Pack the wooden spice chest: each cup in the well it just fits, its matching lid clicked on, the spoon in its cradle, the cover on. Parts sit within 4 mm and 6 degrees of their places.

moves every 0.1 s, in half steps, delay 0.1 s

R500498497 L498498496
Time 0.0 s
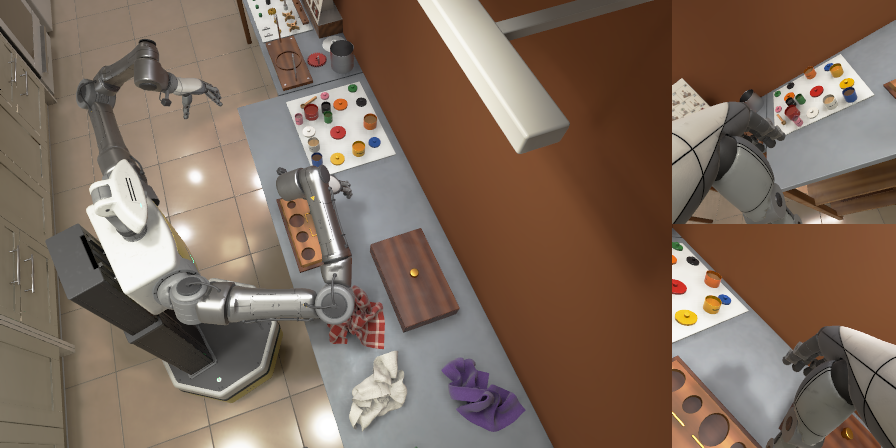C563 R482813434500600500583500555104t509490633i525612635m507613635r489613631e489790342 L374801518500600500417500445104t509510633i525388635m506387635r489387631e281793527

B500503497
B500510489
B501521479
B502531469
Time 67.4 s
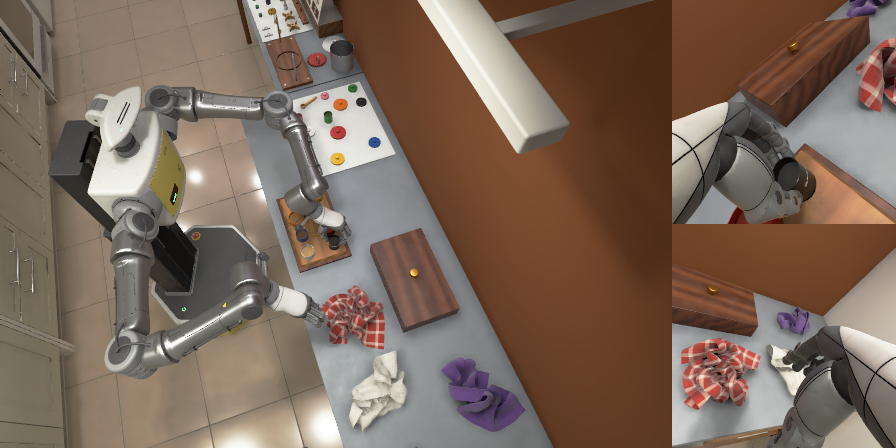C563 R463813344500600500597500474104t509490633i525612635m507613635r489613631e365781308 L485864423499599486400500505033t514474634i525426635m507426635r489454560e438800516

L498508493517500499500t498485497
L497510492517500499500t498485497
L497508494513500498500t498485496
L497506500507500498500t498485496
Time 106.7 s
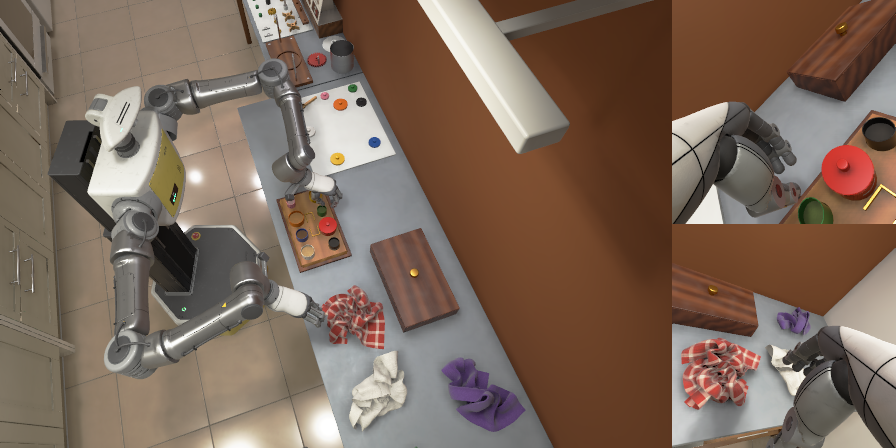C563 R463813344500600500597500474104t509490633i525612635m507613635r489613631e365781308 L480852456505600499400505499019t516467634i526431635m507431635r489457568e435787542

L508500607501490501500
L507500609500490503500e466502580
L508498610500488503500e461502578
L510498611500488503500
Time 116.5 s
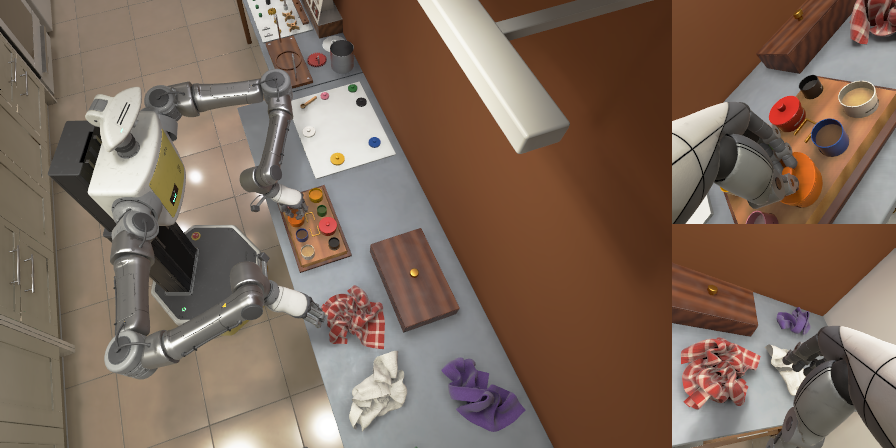C563 R463813344500600500597500474104t509490633i525612635m507613635r489613631e365781308 L449862447500600500400500505006t517458634i526436635m507437635r489453560e437792533

L497516503t496488496
L499518504t496488496
Lt501486495
L500514503t501486495
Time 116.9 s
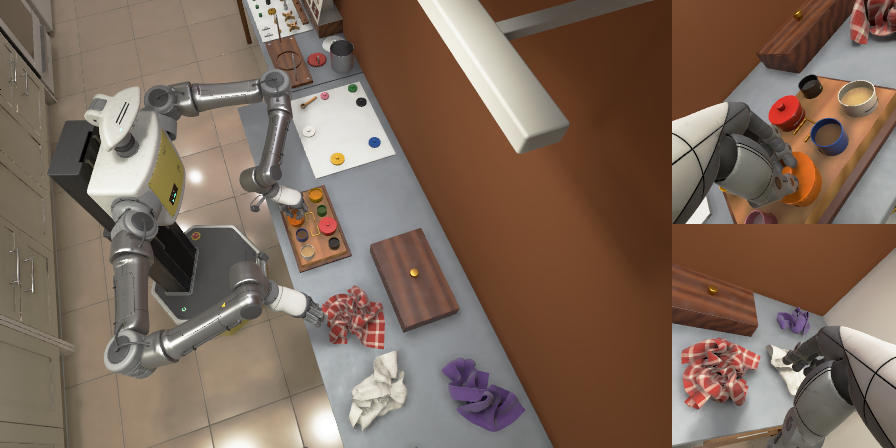C563 R463813344500600500597500474104t509490633i525612635m507613635r489613631e365781308 L449862447500600500400500505005t517458634i526436635m507437635r489453560e437793533

L500504503t501486495
L499498504t501486495
Lt501486495
Lt501486495
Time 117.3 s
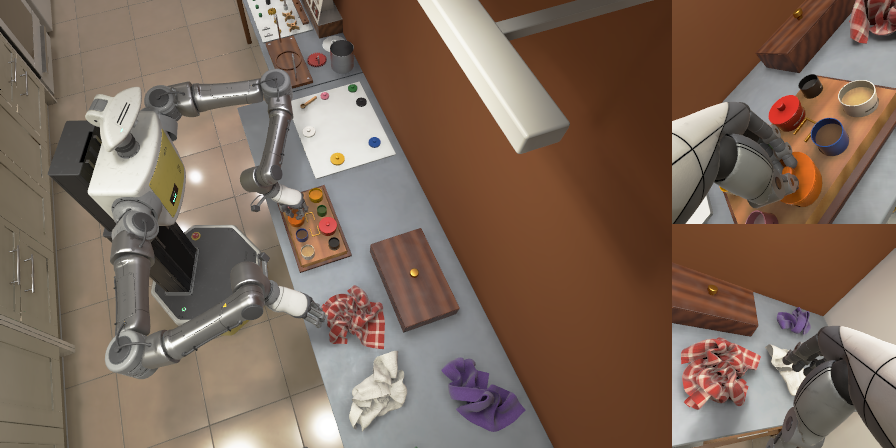C563 R464813344500600500597500474104t509490633i525612635m507613635r489613631e366782308 L449862447499600500400499505005t517458634i526436635m507437635r489453560e437793533

Lt501486495
Lt501486495
Lt501493498i499503499m500503499
L497500500500498500500t500501500i500501500m500501500
Li500499500m500499500
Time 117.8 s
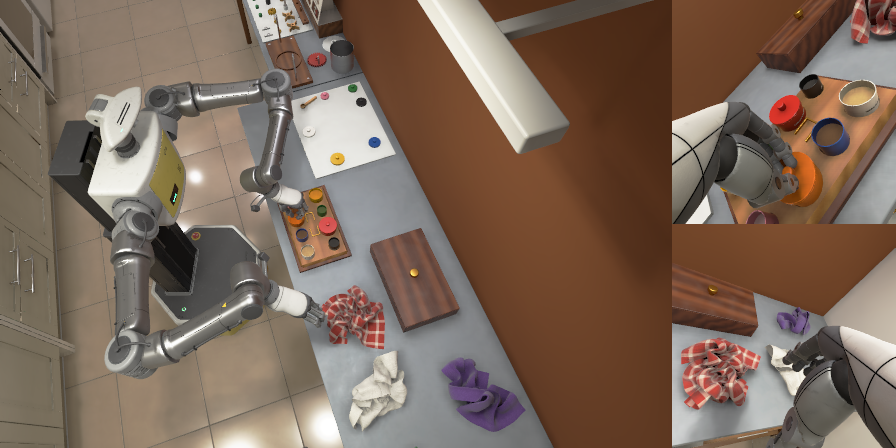C563 R463813344500600500597500474104t509490633i525612635m507613635r489613631e365781308 L449862447500600500400500505006t517458634i526435635m507436635r489453560e437792533

Lt500501500
Lt500501500i500499500m500499500
Li500499500m500499500
Lt499506500i500495500m500495500
Lt498510500i500493500m500494500r500502505
L499486501t498512500i500493500m500493500
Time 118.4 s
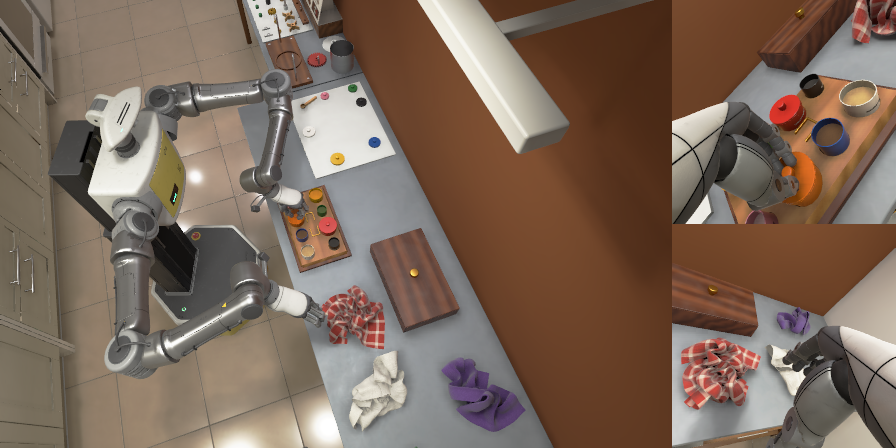C563 R463813344500600500597500474104t509490633i525612635m507613635r489613631e365781308 L449862447500600500400500504012t517461634i526432635m507432635r489453560e437793533

L499462504t498511500m500498500r500501506
L510450525t500503500i500500501m500501500r500501506
L528456558500496500500t500498500i500502500m500503500r500501505
L542470582500492500500i500504500r500502504
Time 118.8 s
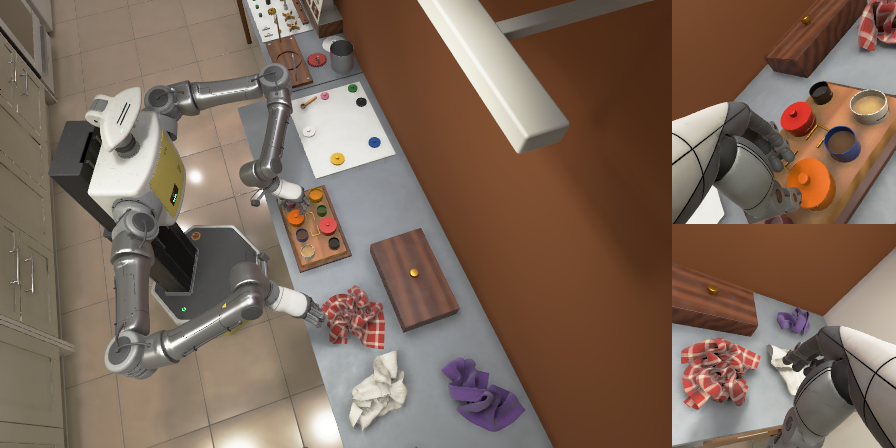C563 R463813344500600500597500474104t509490633i525612635m507613635r489613631e365781308 L451854451500600500400500504027t515471634i526427636m507429635r489455568e437788535

L550486594500490500500
L551496598500490500500i500503500
L551500598500490500500r500500501
L550500597500490500500
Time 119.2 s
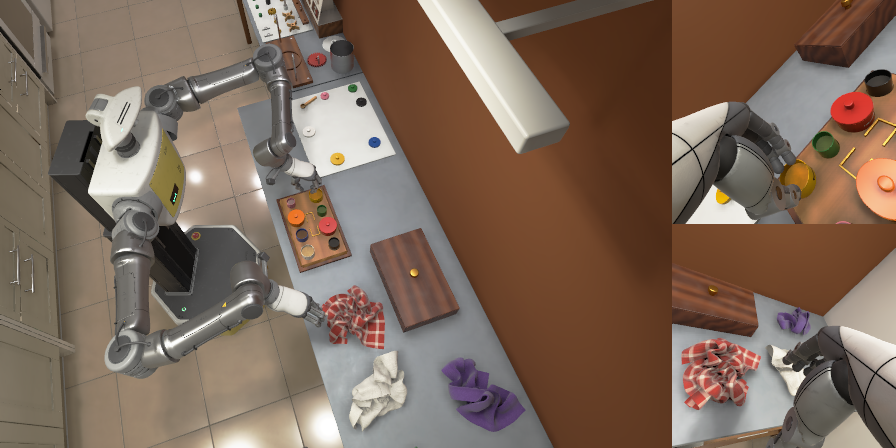C563 R463813344500600500597500474104t509490633i525612635m507613635r489613631e365781308 L462852471500600500400500497022t515469634i526431635m507431635r489457571e431785554

L550498597500490500500
L549498598500488500500
L549498598501488499500
L550498597500490497500
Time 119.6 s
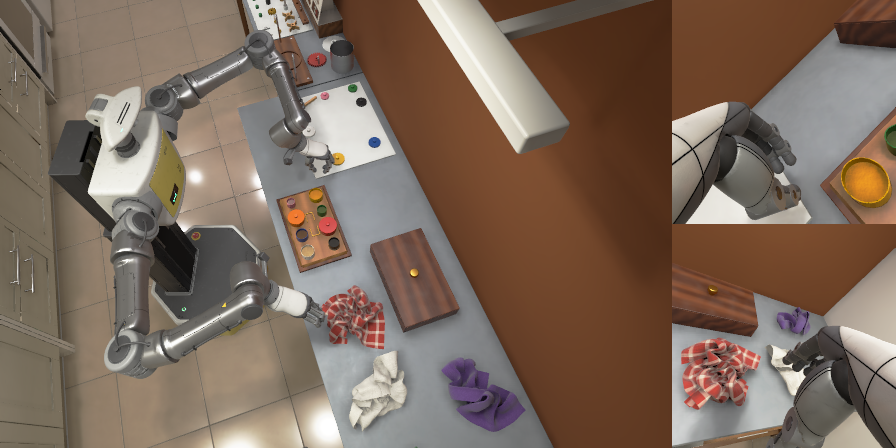C563 R463813344500600500597500474104t509490633i525612635m507613635r489613631e365781308 L473852492499600500401499488021t515468634i526431635m507431635r489457571e422784570

L550500597499490499500
L547508591500490500500
L541522577500492500500
L527536554501494499500
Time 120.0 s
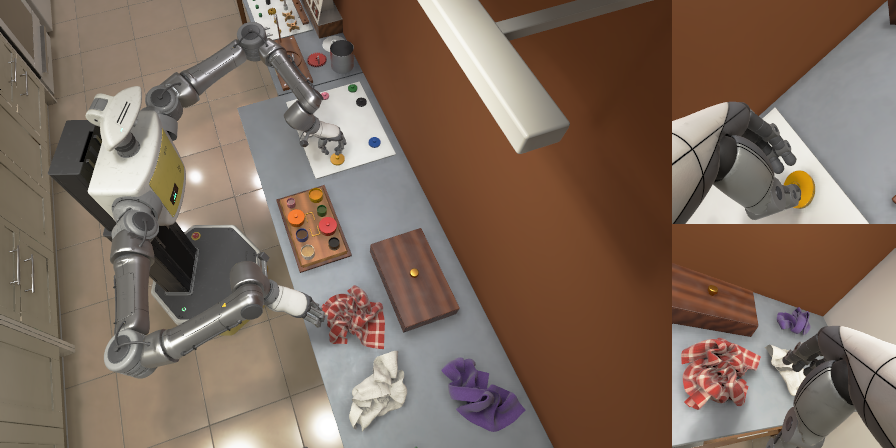C563 R463813344500600500597500474104t509490633i525612635m507613635r489613631e365781308 L484853512499600500402499481021t515468634i526431635m507431635r489457571e415784580

L511544529
L503534511
L499514501
L497502500499500499500
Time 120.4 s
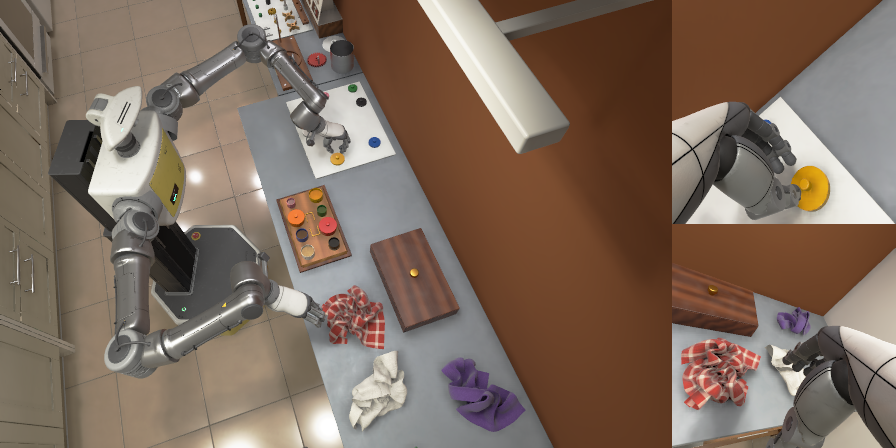C563 R463813344500600500597500474104t509490633i525612635m507613635r489613631e365781308 L487861518499600501402499480021t515468634i526431635m507431635r489457571e413788582

hold
hold
L499514501
L500528500
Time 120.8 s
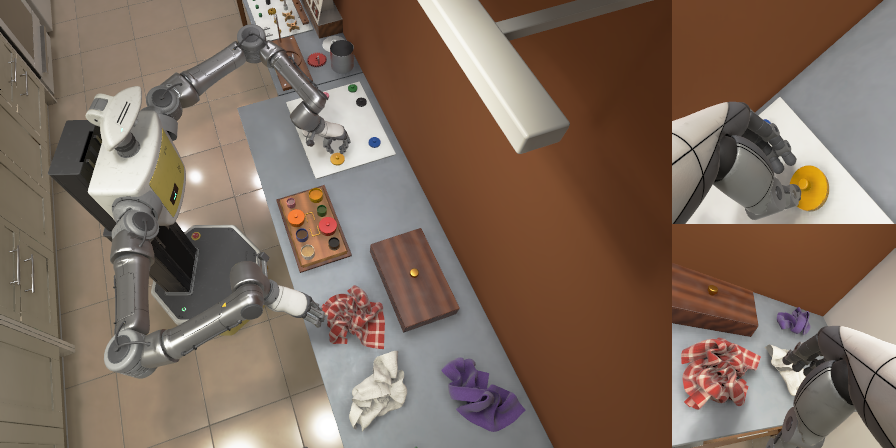C563 R463813344500600500597500474104t509490633i525612635m507613635r489613631e365781308 L487862518500600500402500480021t515468634i526431635m507431635r489457571e413788583

L499536499
L497536500
L497528503
L497518503
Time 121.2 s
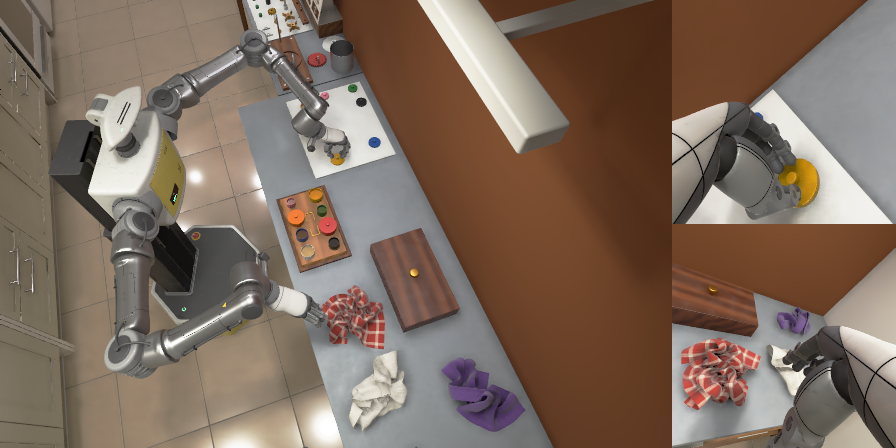C563 R463813344500600500597500474104t509490633i525612635m507613635r489613631e365781308 L487870518500600500402500480021t515468634i526431635m507431635r489457571e414792582

L496510502
L497502500
hold
Lt500496499i499502499m500502499r500500499
Lt501491498i499504499m500504499r500500497
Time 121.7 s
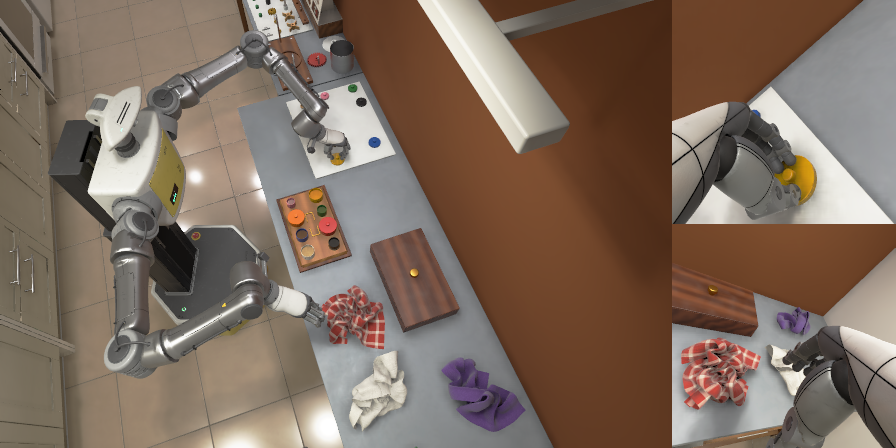C563 R463813344500600500597500474104t509490633i525612635m507613635r489613631e365781308 L487871518500600500402500480021t515468634i526431635m507431635r489457571e414794581

L499500501500498500500t501487497i499506499m500506498
Lt500489497r500500497
Lt500493498i500505499m500504499r500500497
Lt500493498m500504499r500500497
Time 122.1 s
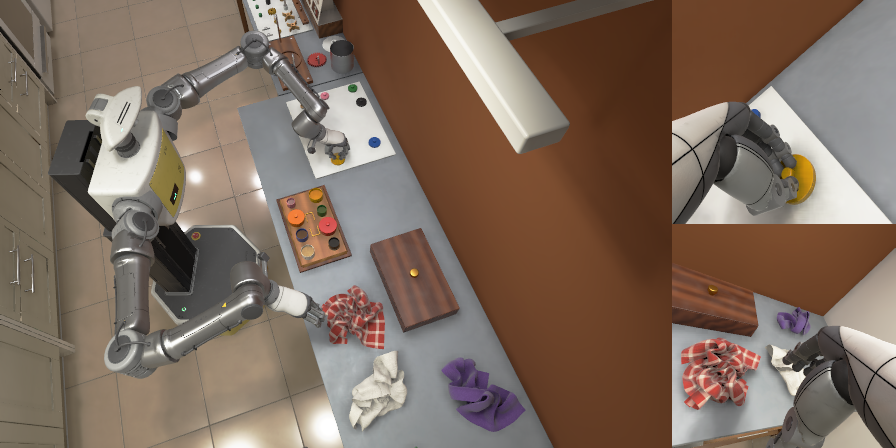C563 R463813344500600500597500474104t509490633i525612635m507613635r489613631e365781308 L487871518500600500402500479008t517460632i525435634m507436634r489457568e414794581

Lt500493498i499505499r500500497
Lt500493498r500499497
Lt500492498i499505499m500504499r500499497
Lt500492498r500499497
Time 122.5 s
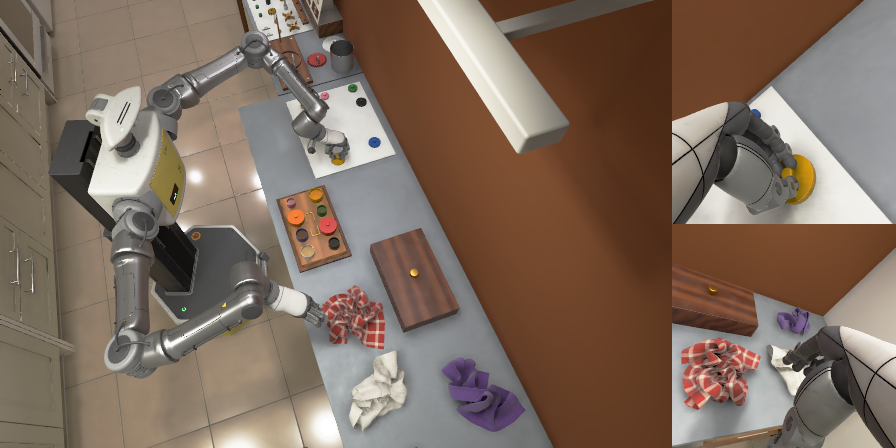C563 R463813344500600500597500474104t509490633i525612635m507613635r489613631e365781308 L487871518500600500402500479007t517460632i525437635m507437634r489456565e414794581

Lt500491498r500499497
L499496501t500491497i499506498m500505498
L499476501t500490497r500499499
L497450500t500490497r500498499
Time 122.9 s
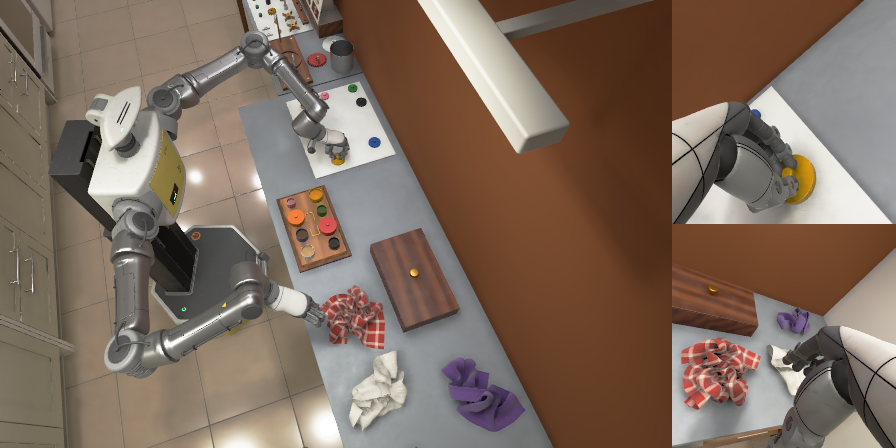C563 R463813344500600500597500474104t509490633i525612635m507613635r489613631e365781308 L487871518500600500402500479006t517459633i525437635m507437634r489455561e414794581

L494424495500502500500t500490497
L488410484t500490497
L475428453494506500500t500490496m499506498
L464456424490512499500t500490496
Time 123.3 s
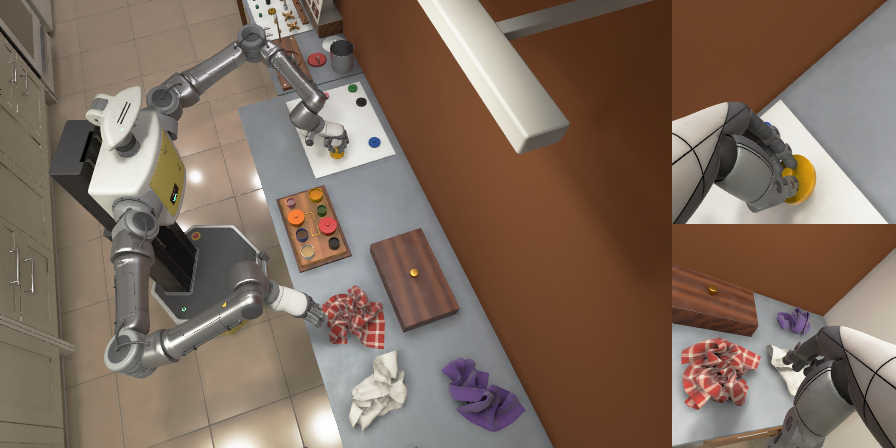C563 R463813344500600500597500474104t509490633i525612635m507613635r489613631e365781308 L486857516500600500402500480006t517459633i525437635m507437634r489453560e413786582

L456480411490514499500t500490496
L454494407490514499500t500490497i499507498
L453498406489514501500t500490497m500505498
L453500406489514501500t500490497
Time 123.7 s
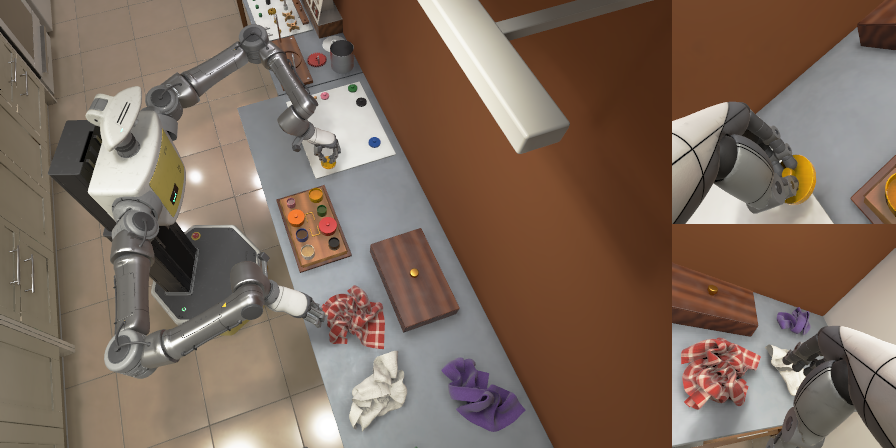C563 R463813344500600500597500474104t509490633i525612635m507613635r489613631e365781308 L478851497501600493401500489006t517459633i525437635m506437634r489453560e417785577

L456506411490514499500t501489496i499506498
L459512423490514499500t501489496
L471524449t500491497i499505498
L486532477t500493498i499504499m500504499
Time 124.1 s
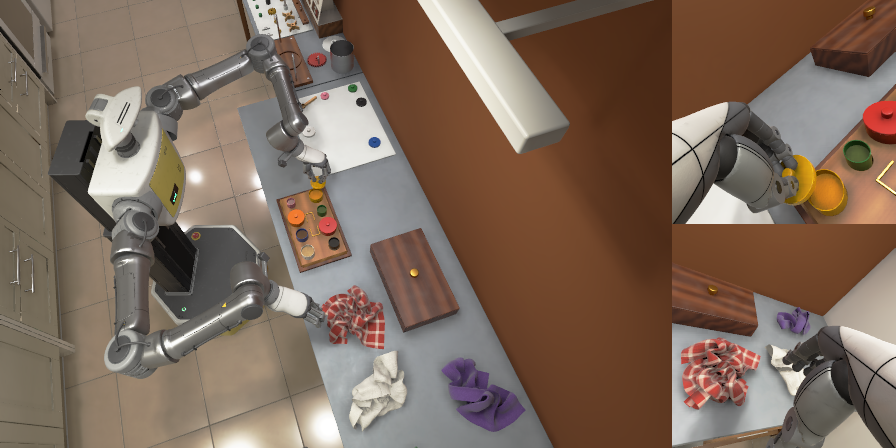C563 R463813344500600500597500474104t509490633i525612635m507613635r489613631e365781308 L469852477500599486400500500006t517459633i525437635m506438634r489453560e423788569

L495524493t500494498m500503499
L497508500497500500500t500493498
Lt500493498
hold
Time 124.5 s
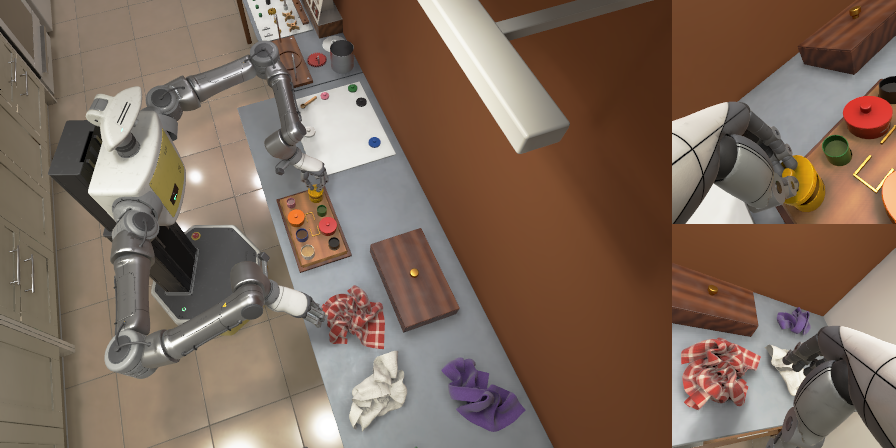C563 R464813344500600500597500474104t509490633i525612635m507613635r489613631e365781308 L467857473500599484400500500007t517460633i525437635m506437635r489453560e425792566

L497498503
L496506504501500496500
L495512506501500493500
L494510503501500496500
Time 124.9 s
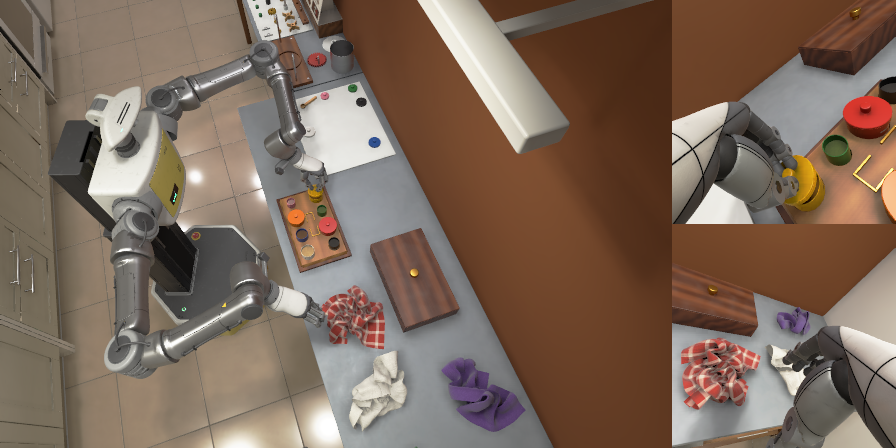C563 R463813344500600500597500474104t509490633i525612635m507613635r489613631e365781308 L467858474501599484400501500007t517460633i525437635m506437635r489453560e425792567

L497506500
L499504499
L499504499501500499500
L498502496506500500500
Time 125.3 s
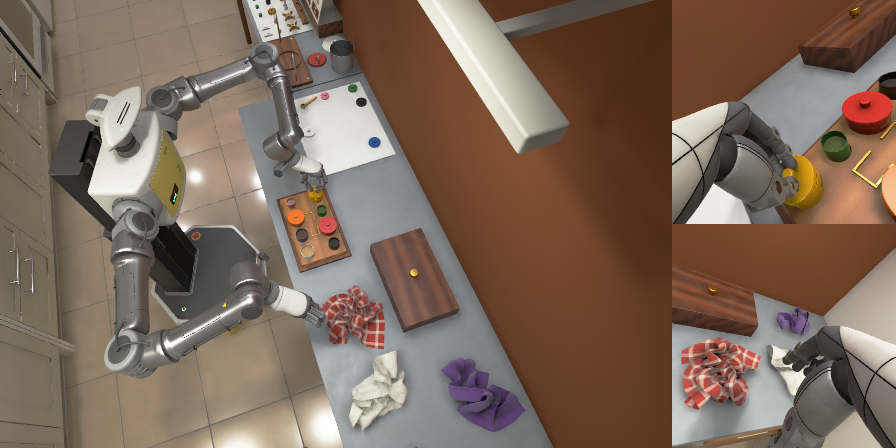C563 R463813344500600500597500474104t509490633i525612635m507613635r489613631e365781308 L467860473503599485400503500007t517460633i525437635m506437635r489453560e425794566

L497500494511500499500
L497502492517500499500
L497504492521500498500
L498504496517500499500
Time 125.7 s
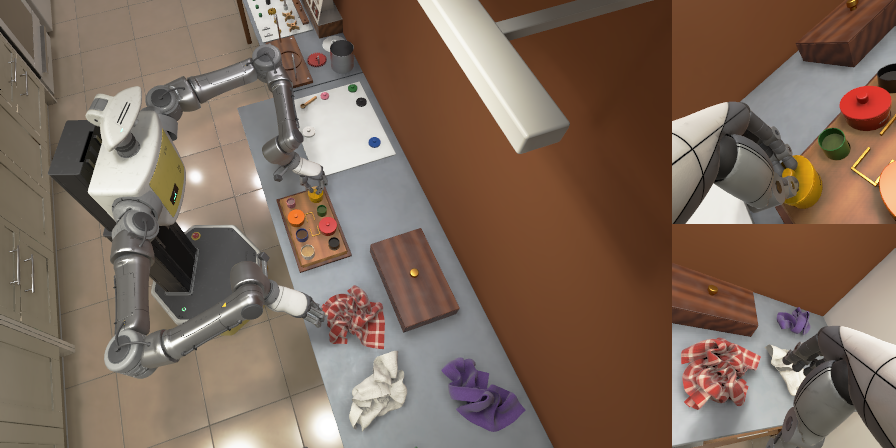C563 R463813344500600500597500474104t509490633i525612635m507613635r489613631e365781308 L467861472503600493400503501007t517460633i525437635m506437635r489453560e428793561

L499502501508500500500t500492497i500505498m500504498
L497506506t500492497
L497510503t500491497
L497514503t500490497i499506498m500505498
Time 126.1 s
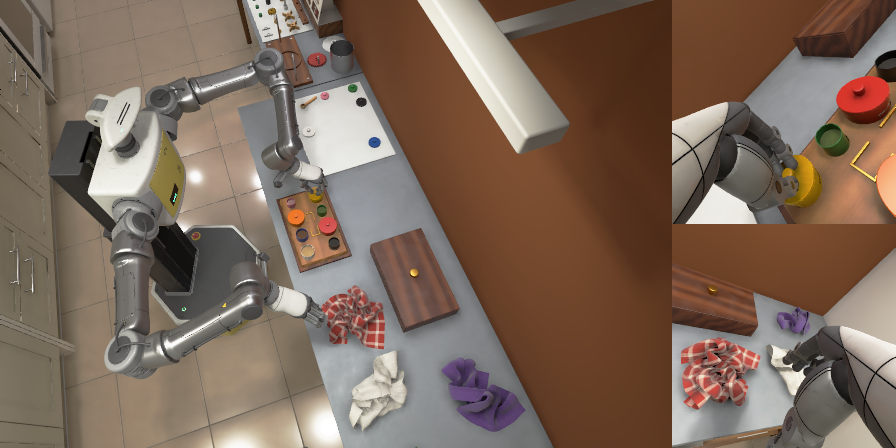C563 R463813344500600500597500474104t509490633i525612635m507613635r489613631e365781308 L467862472504600501400504501006t517460633i526438635m507438635r489453560e430792557

L499518504t501489497i498506498m500506498
Lt501489497
L499516504t501490497
L499508504t501490497i499507498
